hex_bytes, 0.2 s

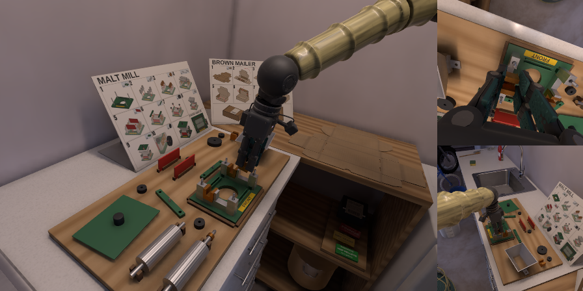R 111 337 523, -11 99 7, -50 0 -86, 23. Base. Camera 1363, 4 50 87, 100 -9 0

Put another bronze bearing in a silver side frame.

82F7EC8297F77E883AFFF800800800
